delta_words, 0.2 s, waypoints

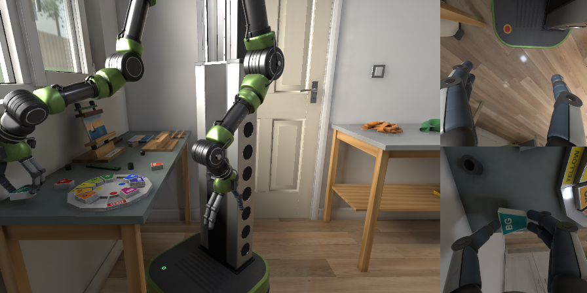R -563 295 633, 7 100 1, 99 -7 9, 42, tips 0 -29 145, 12 30 147, -12 30 146. L 17 423 704, 0 100 0, 74 0 68, 126, tips 0 75 145, 12 -74 147, -12 -74 147. Base. Camera 1089, 0 26 96, 100 1 0

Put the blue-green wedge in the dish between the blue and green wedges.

R right 38 up 18 away 28 cw 16 tipleft 1 close 15t500508499i500493499m500493499 L right 0 B500500500
